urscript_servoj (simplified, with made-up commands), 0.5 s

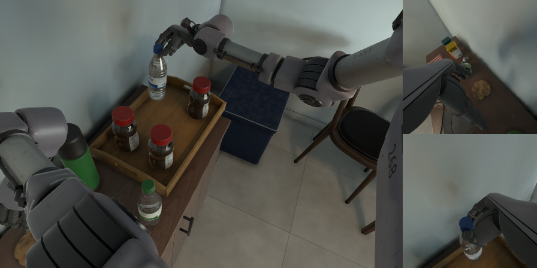R joints 10 34 76 32 -33 60, 590 -528 279, 55 43 -72, 62 -79 0, 20, tips 15 29 124, 22 64 126, 5 64 125, -12 55 120, -31 59 109. L joints 50 -20 26 137 78 -69, 617 22 210, 14 -17 -98, -12 -98 15, 96, tips 15 12 123, 26 -105 124, 5 -106 125, -16 -106 122, -40 -102 103. Torso joints 699. Base. Camera 212 143 828, 17 -60 -78, -91 -40 11
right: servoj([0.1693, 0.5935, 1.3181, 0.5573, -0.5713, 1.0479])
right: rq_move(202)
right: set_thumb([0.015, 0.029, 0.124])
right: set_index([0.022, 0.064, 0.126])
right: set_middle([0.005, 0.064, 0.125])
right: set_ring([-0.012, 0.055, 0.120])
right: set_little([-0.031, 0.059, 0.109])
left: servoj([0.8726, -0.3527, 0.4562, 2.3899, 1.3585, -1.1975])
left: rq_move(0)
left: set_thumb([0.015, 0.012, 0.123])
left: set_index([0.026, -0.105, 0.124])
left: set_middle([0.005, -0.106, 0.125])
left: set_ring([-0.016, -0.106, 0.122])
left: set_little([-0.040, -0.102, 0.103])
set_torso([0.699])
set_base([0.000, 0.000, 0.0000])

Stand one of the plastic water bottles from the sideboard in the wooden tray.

right: servoj([0.2395, 0.4980, 1.0801, 0.5848, -0.4260, 0.8992])
right: rq_move(242)
right: set_thumb([0.019, 0.051, 0.117])
right: set_index([0.021, 0.051, 0.121])
right: set_middle([0.005, 0.055, 0.122])
left: servoj([0.8831, -0.3522, 0.4369, 2.3925, 1.3519, -1.1901])
